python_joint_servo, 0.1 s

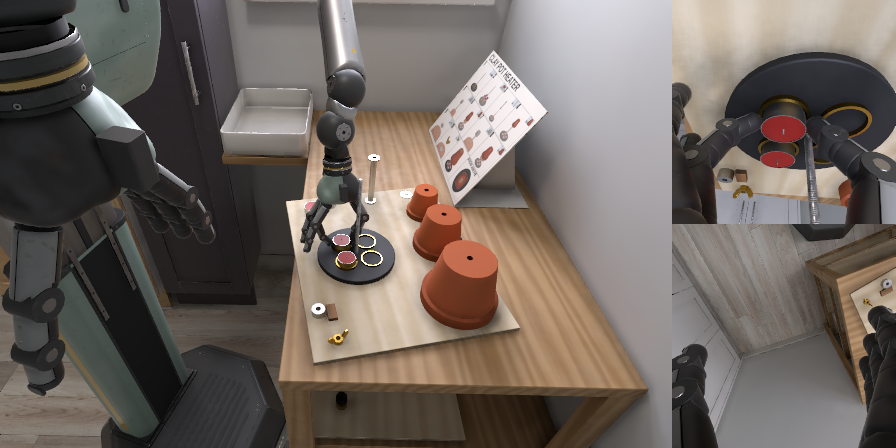R joints 149 56 -126 135 -80 32 71, 375 -279 409, 0 0 -100, 0 100 0, 126, tips 0 -75 145, 23 74 147, 0 74 147, -23 74 147. L joints 78 57 -123 116 -35 -20 -13, 403 214 44, 14 -26 -96, 86 51 -1, 36, tips 0 28 145, 23 -79 144, 0 -26 147, -23 -79 144. Torso joints 907. Base. Camera 587 -430 642, -22 73 -64, 95 30 1
right.servo_j([2.599, 0.986, -2.208, 2.361, -1.396, 0.552, 1.248])
right.gripper.move(0.126)
right.move_thumb(0.000, -0.075, 0.145)
right.move_index(0.023, 0.074, 0.147)
right.move_middle(0.000, 0.074, 0.147)
right.move_ring(-0.023, 0.074, 0.147)
left.servo_j([1.369, 0.997, -2.144, 2.033, -0.605, -0.354, -0.223])
left.gripper.move(0.036)
left.move_thumb(0.000, 0.028, 0.145)
left.move_index(0.023, -0.079, 0.144)
left.move_middle(0.000, -0.026, 0.147)
left.move_ring(-0.023, -0.079, 0.144)
torso.move(0.907)
base.move(0.000, 0.000, 0.000)

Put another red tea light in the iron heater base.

left.servo_j([1.375, 1.000, -2.141, 2.040, -0.614, -0.355, -0.217])
left.gripper.move(0.039)
left.move_thumb(0.000, 0.031, 0.145)
left.move_index(0.023, -0.081, 0.143)
left.move_middle(0.000, -0.029, 0.147)
left.move_ring(-0.023, -0.082, 0.143)
